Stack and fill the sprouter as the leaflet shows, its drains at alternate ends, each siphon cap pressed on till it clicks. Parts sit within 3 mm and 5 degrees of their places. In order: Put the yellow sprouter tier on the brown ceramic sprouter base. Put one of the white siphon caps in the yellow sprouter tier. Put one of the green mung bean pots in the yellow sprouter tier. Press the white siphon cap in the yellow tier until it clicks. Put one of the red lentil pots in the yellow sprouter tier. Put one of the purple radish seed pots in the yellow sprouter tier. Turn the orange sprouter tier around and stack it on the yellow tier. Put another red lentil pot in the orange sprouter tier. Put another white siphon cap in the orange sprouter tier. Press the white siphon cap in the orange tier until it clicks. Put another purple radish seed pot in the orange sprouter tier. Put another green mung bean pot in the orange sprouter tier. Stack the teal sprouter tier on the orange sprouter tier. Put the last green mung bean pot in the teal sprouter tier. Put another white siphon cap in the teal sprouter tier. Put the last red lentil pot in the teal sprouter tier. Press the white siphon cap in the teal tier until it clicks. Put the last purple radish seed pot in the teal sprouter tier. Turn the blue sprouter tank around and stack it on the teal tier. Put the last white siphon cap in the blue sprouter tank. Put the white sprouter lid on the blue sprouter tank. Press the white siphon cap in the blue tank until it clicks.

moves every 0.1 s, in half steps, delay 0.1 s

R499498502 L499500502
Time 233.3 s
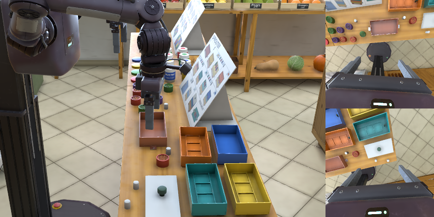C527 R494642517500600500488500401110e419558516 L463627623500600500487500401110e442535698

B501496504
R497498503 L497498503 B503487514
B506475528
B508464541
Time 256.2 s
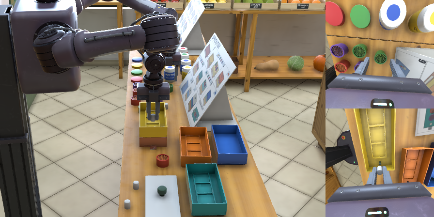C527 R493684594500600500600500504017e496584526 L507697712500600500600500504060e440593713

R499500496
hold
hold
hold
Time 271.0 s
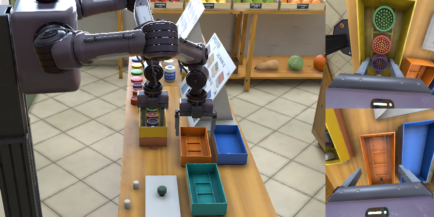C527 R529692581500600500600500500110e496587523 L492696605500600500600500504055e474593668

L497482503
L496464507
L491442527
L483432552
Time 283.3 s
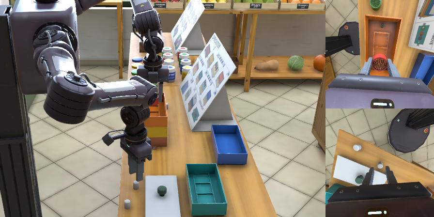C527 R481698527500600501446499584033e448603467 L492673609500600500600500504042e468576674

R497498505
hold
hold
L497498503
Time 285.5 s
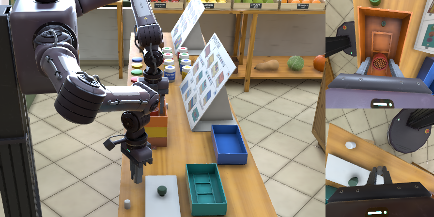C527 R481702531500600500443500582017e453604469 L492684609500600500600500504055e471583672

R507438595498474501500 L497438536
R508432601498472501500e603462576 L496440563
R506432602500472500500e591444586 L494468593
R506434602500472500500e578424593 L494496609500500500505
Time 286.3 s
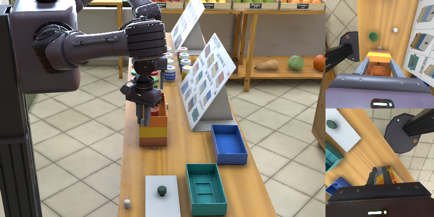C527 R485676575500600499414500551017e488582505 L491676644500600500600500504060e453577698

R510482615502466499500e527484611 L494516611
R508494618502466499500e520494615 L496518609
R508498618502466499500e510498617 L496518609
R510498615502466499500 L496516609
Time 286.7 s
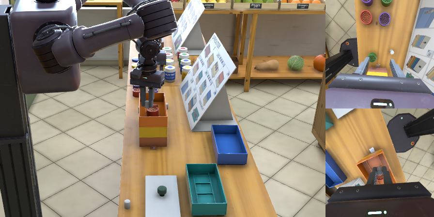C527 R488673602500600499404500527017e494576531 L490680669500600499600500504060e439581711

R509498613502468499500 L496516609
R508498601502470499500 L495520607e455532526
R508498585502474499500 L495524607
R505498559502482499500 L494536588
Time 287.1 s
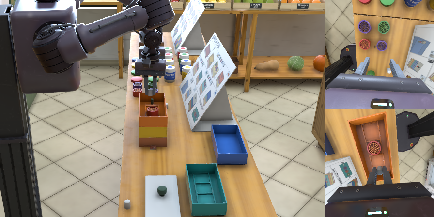C527 R490673626500600500400500503017e493576555 L489684694500600499600500504060e426586718

R502500532502490499500 L497552559
R502500514 L498554530e509528502
R501498504500498500500 L501538510e507528502
R498498501 L500520500e506516500
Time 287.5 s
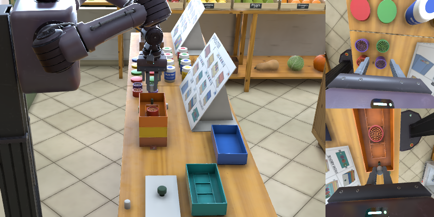C527 R491673634500600500400500496017e491577563 L489695706500600500600500504060e424592720

R498498501 L498506499e506502498
hold
hold
hold
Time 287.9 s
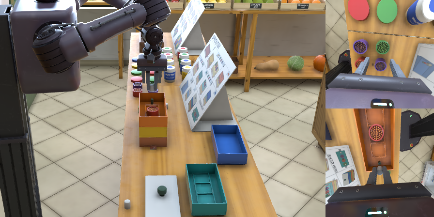C527 R491673634500600500400500496017e490577564 L489697706500600500600500504060e424594720

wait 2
R498500494 L500498494
R498500492
hold
R499498496
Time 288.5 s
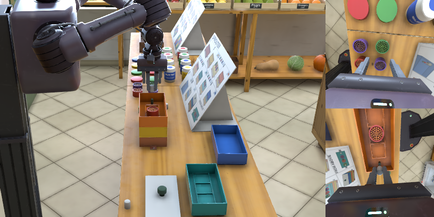C527 R491673633500600500400500496017e490577563 L489697705500600500600500504060e424594720

hold
hold
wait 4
R498510499 L501498481
R498524499 L504498468
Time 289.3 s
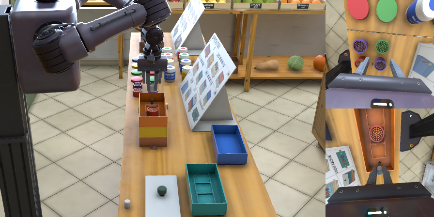C527 R491674633500600500400500496017e490577564 L489697704500600500600500504060e425594720

R499532498 L503498466
R499534498 L503498472
R498528499 L501498481
R498522499 L501498489
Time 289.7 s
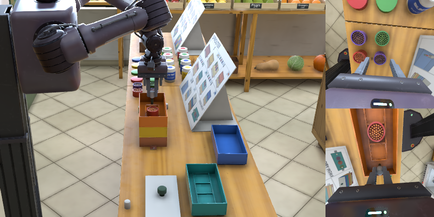C527 R491681634499600500400499496017e491580565 L490697699500600500600500504060e427594719

R498520499 L498498494
R497516497499500498510
R499508496
hold
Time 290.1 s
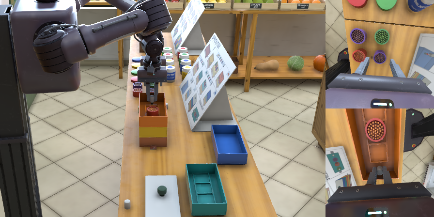C527 R491685634500600499400500496017e491583566 L490697698500600500600500504060e428594719

R498500499
hold
hold
R499494496
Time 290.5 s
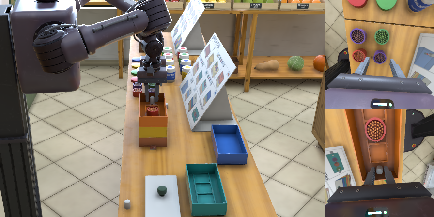C527 R491685634500600499400500496027e491583566 L490697698500600500600500504060e428594719

R499474496
R495456497
R481466497
R469490494
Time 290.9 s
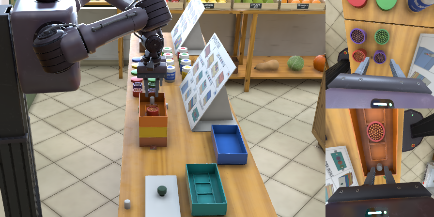C527 R490679634501600500400501496027e491581565 L491697698500600500600500504060e428594719

R476510496
R491518498
R498520499
R499514498
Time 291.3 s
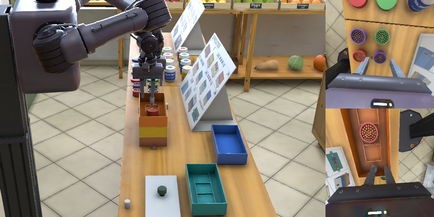C527 R487681633500600499400500496027e491581566 L490697698500600500600500504060e428594719

R499512496
R497508497 L499498498
R499486496
R500458492
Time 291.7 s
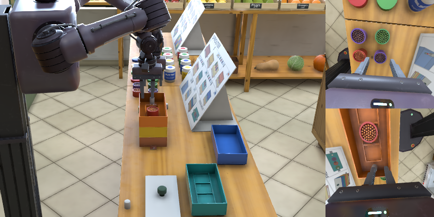C527 R487681633501600500400501496027e491581566 L490697698500600500600500504060e428594719

R506426478
R512414453500500500540e498448447
R525444423502500501540e505460424
R537484399501500502540e513484408
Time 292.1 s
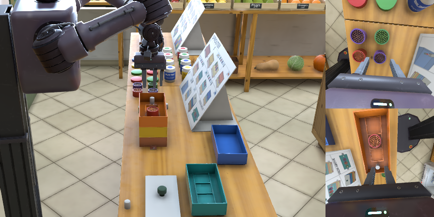C527 R489666627501600500400501496027e491573558 L490697698500600500600500504060e428594719

R545512389500500500540
R546524391500500500540
R542528392498500501540
R542528392498500501540
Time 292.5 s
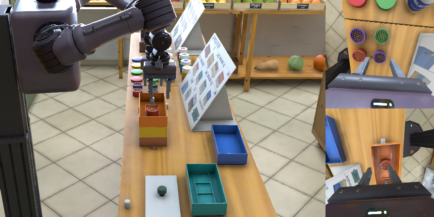C527 R499669603500600501400500496055e493572536 L491697698500600500600500504060e428593719

R541528390500500500540
R543528389500500500540
R543528389500500500540e478510425
R543528389499500498532
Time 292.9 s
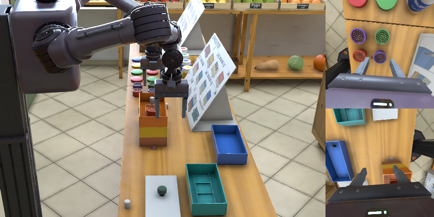C527 R509676579500600500400500496085e491576516 L490697698500600500600500504060e428594719

R544526391499500498500
R544528391e476538432
R544528391e475540438
R541528390e473542443
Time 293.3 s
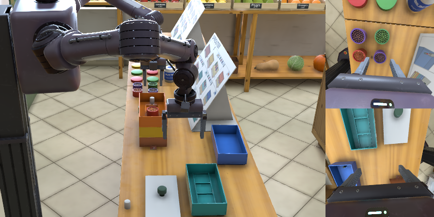C527 R519683555500600501400500496110e485580499 L490697698500600500600500504060e427594719

R543528389e473538451
R542528392e478534464
R538524403e483528474
R532520417e490522484
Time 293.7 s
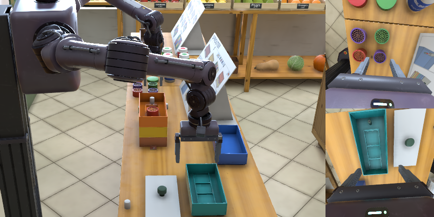C527 R529689531500600501400500496110e478588487 L491697698500600500600500504060e428594719

R522514442
R510506468
R505502486
R502500493
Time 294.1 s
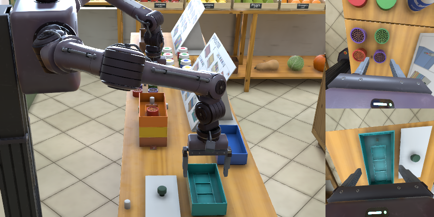C527 R533692520500600500400500496110e476591484 L491697697500600500600500504060e428593719

hold
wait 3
R497498503
L497500503
hold
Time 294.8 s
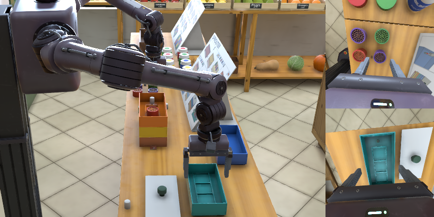C527 R533692520500600500400500496110e476592484 L491697698500600500600500504060e428593719

R496498501
L498498499
hold
L498510499
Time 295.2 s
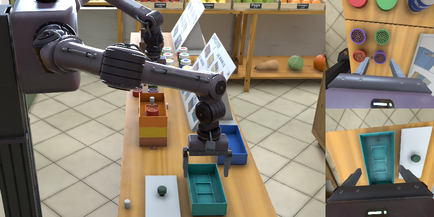C527 R533692520500600500400500496110e476592484 L490697698500600500600500504060e427594719

L500530500
L500542500
L498542501e515524496
L498530501e510526497
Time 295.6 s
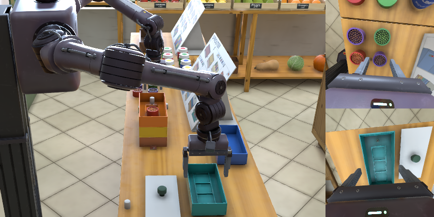C527 R533692520500600500400500496110e476592484 L491703698500600500600500504060e430596718

L498512499e506512498
L498500499
hold
L498500501500500500472
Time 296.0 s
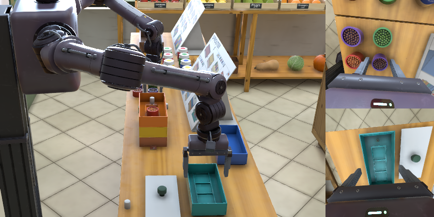C527 R533692520500600500400500496110e476592484 L490707698500600500600500504060e430599718

hold
hold
hold
hold
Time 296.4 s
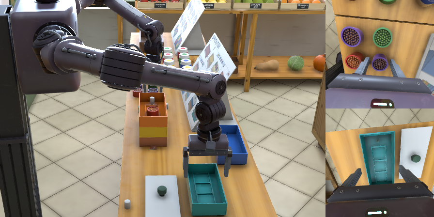C527 R533692520500600500400500496110e476592484 L491707698500600500600500504059e430599718

hold
hold
hold
L498490499
L499476496
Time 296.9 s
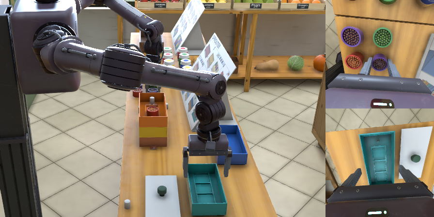C527 R533692520500600500400500496110e476592484 L490707698500600500600500504042e430599718

L498460478
L497444449
L498432430
L497426420
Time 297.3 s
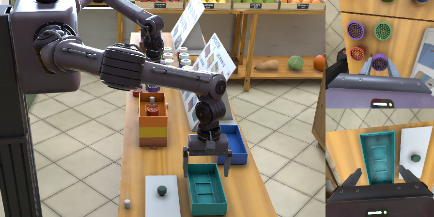C527 R533692521500600500400500496110e476592484 L491699692500600500600500504042e429596718

L498426414
L499430411
L500438407e548458469
L499446401e555450458
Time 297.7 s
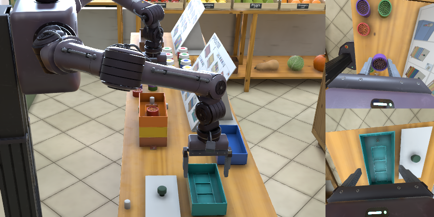C527 R533692520500600500400500496110e476592484 L491683674500600500600500504042e434591715

L498458397e559448449
L498470393e563454440
L498482391e564468436
L497492389
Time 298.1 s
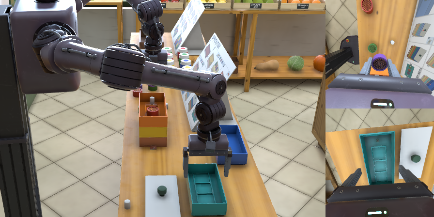C527 R533692520500600500400500496110e476592484 L491674651500600501600500504042e447579705

L497496395
L499498409
L499500432
L497500459
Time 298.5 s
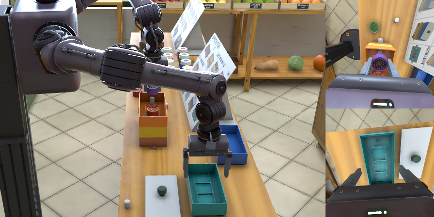C527 R533692520500600500400500496110e476592484 L491673628500600501600500504042e460578690

L497498482
L498498492
hold
hold
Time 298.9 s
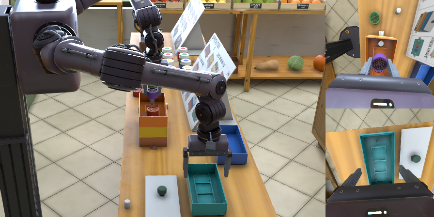C527 R533692520500600500400500496110e476592484 L491673622500600500600500504042e463578686

L498498501
hold
hold
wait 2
L495500505
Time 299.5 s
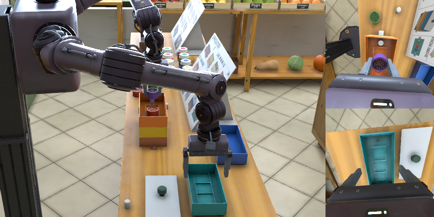C527 R533692520500600500400500496110e476592484 L491673622500600500600500504042e463578685

hold
hold
hold
R498498501 L498516501
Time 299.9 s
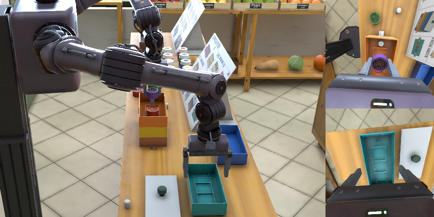C527 R533692520500600500400500496110e476592484 L491673622500600500600500504042e463578686

L498536501
L499548502
L499548502499498498500
L498538501
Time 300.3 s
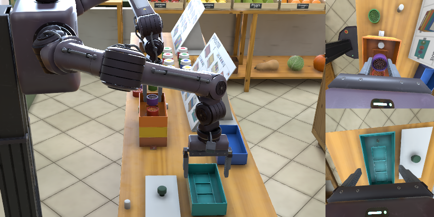C527 R533692520500600500400500496110e476592484 L491681622500600500600500504042e465582685

L496524501499500498513
L496510501
hold
hold
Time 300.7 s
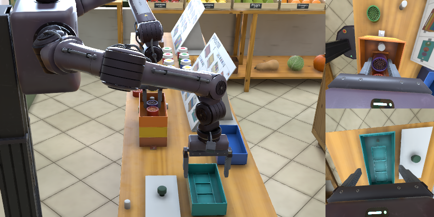C527 R533692520500600500400500496110e476592484 L491686622501600500600499505042e466585685

hold
hold
L499496502
L497486503
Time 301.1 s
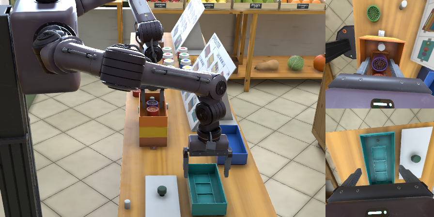C527 R533692520500600500400500496110e476592484 L491686622501600500600499505055e466585685

L495470505
L493448520
L486436539e465460532
L477452568
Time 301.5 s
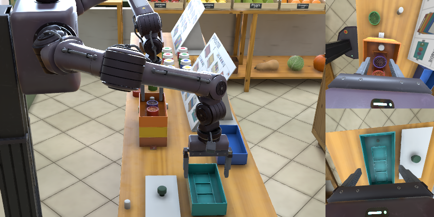C527 R533692520500600500400500496110e476592484 L491677625501600500600499505055e463582687

L470478591501500502505
L470508599
L472532596500500500500
L475558579
